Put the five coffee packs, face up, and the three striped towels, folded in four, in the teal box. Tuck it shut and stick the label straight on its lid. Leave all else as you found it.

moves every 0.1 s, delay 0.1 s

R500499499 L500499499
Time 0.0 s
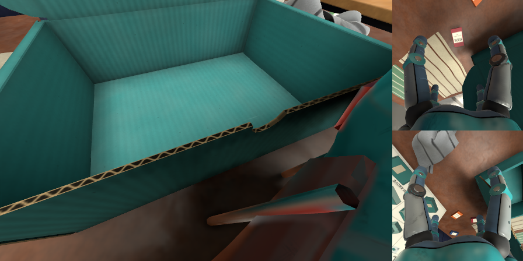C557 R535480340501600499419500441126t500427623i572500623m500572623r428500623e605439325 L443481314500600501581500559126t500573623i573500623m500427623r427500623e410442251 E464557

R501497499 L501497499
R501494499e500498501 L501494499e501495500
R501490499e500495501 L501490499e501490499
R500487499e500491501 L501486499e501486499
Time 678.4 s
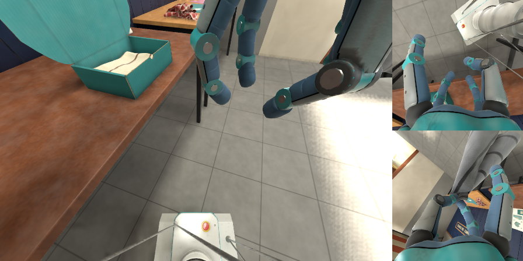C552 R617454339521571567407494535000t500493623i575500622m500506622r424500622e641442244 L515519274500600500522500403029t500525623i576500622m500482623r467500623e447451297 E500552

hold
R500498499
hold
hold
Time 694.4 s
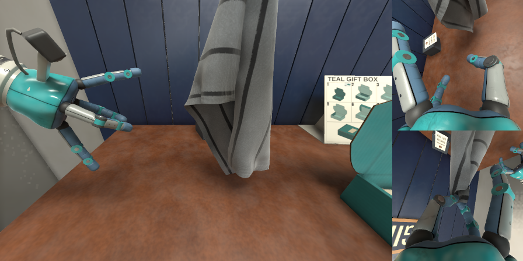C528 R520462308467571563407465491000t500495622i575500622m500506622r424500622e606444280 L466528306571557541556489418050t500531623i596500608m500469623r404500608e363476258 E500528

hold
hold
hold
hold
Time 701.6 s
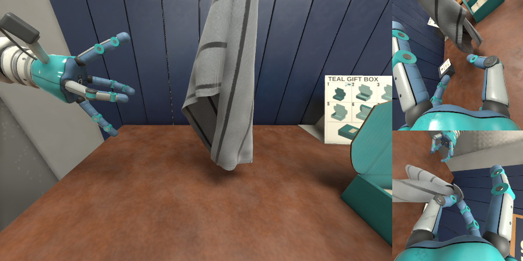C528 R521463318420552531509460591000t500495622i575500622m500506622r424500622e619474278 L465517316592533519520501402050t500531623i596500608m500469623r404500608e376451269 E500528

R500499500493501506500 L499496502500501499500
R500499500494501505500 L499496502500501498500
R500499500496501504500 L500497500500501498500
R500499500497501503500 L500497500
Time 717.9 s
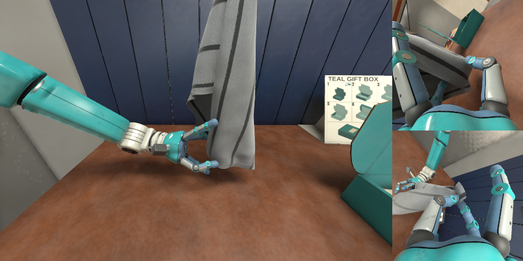C528 R521463319416547527515473595000t500495622i575500622m500505622r424500622e625443263 L512552312597507478477527407040t500526623i596500608m500472623r404500608e420497292 E500528

L500498498t500494500m500505500
L500498498t500494500m500505500
L500498497t500494500m500505500
Lt500494500m500505500
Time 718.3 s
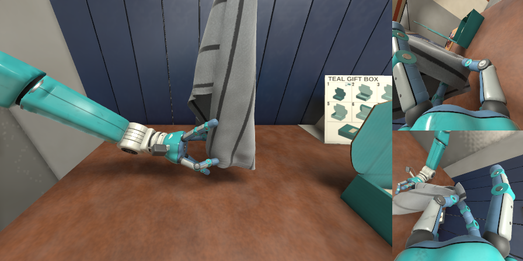C528 R521463319416547527516473595000t500495622i575500622m500505622r424500622e625443263 L512552311597507478477527407027t500518624i596500608m500478623r404500608e419497292 E500528

L500498498t500494500m500505500
Lt500494500m500505500
Lt500494500m500505500
Lt500494500m500505500
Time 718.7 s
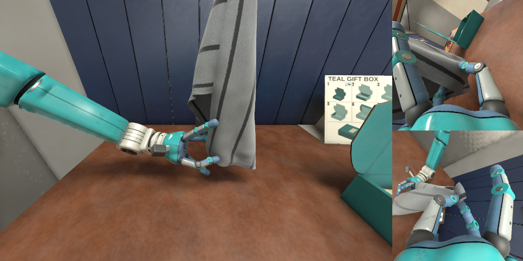C528 R521463319416547527516473595000t500495622i575500622m500505622r424500622e625443263 L512552311597507478477527407014t500511624i596500608m500483623r404500608e419497292 E500528

Lt500494500m500505500
Lt500494500m500505500
Lt500494500m500506500
Lt500494499m500506499
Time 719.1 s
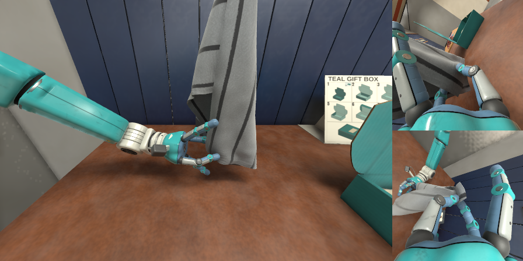C528 R521463319416547527516473595000t500495622i575500622m500505622r424500622e625443263 L512552311597507478477528407001t500504624i596500608m500489624r404500608e419497292 E500528

Lt500495499m500506499
Lm500507499
hold
Lt500492496i499500501m500509496
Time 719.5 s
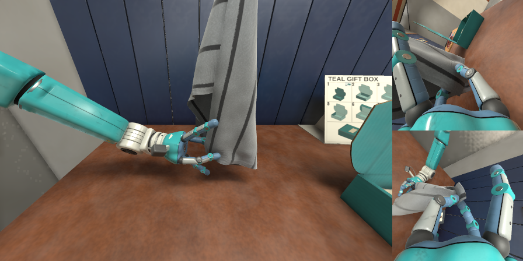C528 R521463319416547527515473595000t500495622i575500622m500505622r424500622e625443263 L512552311597507478477528407000t500504625i596500608m500491625r404500608e419497292 E500528

Lt500485491i495500504m500518489r504500504
Lt500479486m500525482r505500504
Li495500504m500526481r505500504
Li495500504r505500504
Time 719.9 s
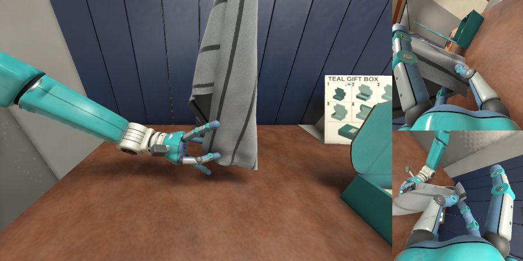C528 R521463319416547527516473595000t500495622i575500622m500505622r424500622e625443263 L512552311597507478477527407000t500501624i592500612m500492624r408500612e419497292 E500528

Li495500504m500525483r505500504
Li494500504r506500504
Li494500504r506500504
Li494500504r506500504
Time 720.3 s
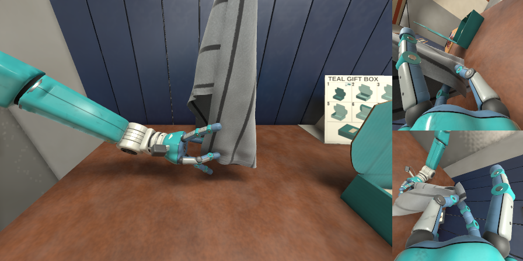C528 R521463319416547527516473595000t500495622i575500622m500505622r424500622e625443263 L512552311597507478477528407000t500501624i586500617m500492624r415500617e419497292 E500528

Li494500503r506500503
Li494500503
Lr503500502
Li495500502r504500502
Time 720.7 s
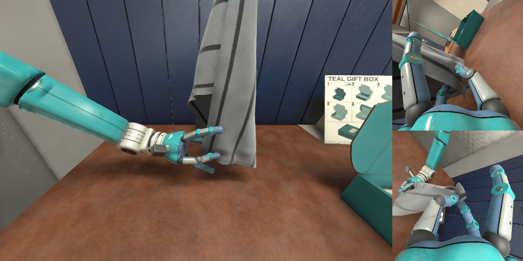C528 R521463319416547527516473595000t500495622i575500622m500505622r424500622e625443263 L512552311597507478477528407000t500501624i579500620m500492624r420500620e419497292 E500528

hold
Lr501500500
Lr501500500
Lr501500500
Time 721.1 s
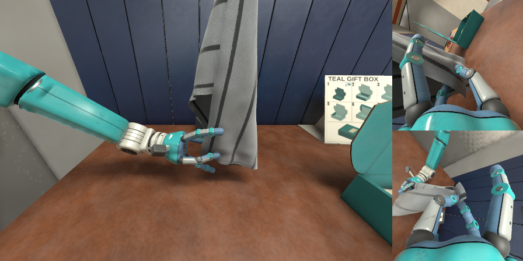C528 R521463319416547527516473595000t500495622i575500622m500505622r424500622e625443263 L512552311597507478477528407000t500501624i575500622m500492624r423500621e419497292 E500528

hold
hold
hold
hold
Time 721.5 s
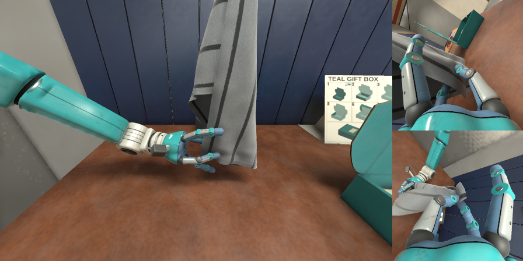C528 R521463319416547527515473595000t500495622i575500622m500505622r424500622e625443263 L512552311597507478477528407000t500501624i575500622m500492624r424500622e419497292 E500528

hold
hold
hold
hold
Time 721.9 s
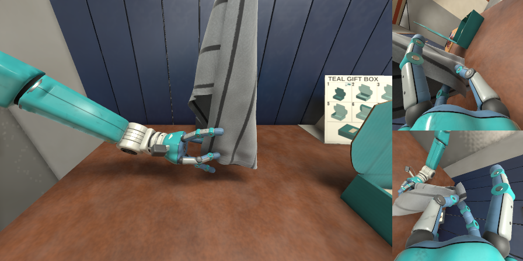C528 R521463319416547527516473595000t500495622i575500622m500505622r424500622e625443263 L512552311597507478477528407000t500501624i575500622m500492624r424500622e419497292 E500528

hold
hold
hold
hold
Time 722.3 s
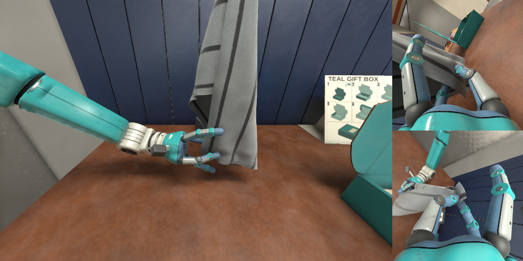C528 R521463319416547527516473595000t500495622i575500622m500505622r424500622e625443263 L512552311597507478477528407000t500501624i575500622m500492624r424500622e419497292 E500528

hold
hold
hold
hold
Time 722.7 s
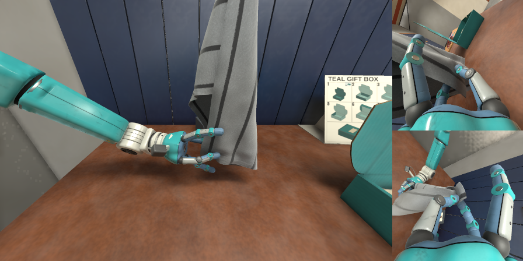C528 R521463319416547527515473595000t500495622i575500622m500505622r424500622e625443263 L512552311597507478477528407000t500501624i575500622m500492624r424500622e419497292 E500528

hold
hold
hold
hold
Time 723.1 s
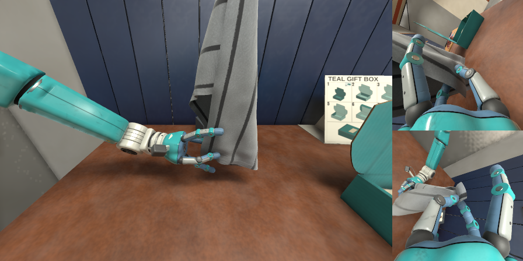C528 R521463319416547527515473595000t500495622i575500622m500505622r424500622e625443263 L512552311597507478477528407000t500501624i575500622m500492624r424500622e419497292 E500528

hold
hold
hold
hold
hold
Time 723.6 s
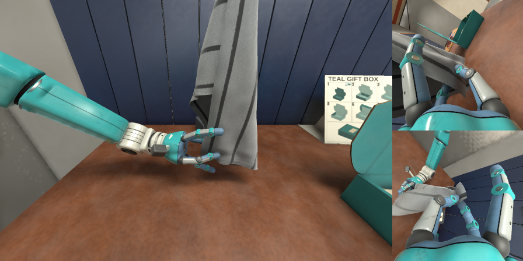C528 R521463319416547527516473595000t500495622i575500622m500505622r424500622e625443263 L512552311597507478477528407000t500501624i575500622m500492624r424500622e419497292 E500528

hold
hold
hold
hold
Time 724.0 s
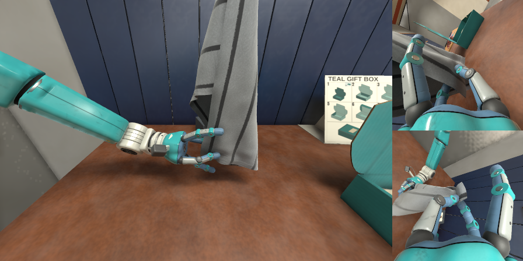C528 R521463319416547527515473595000t500495622i575500622m500505622r424500622e625443263 L512552311597507478477528407000t500501624i575500622m500492624r424500622e419497292 E500528

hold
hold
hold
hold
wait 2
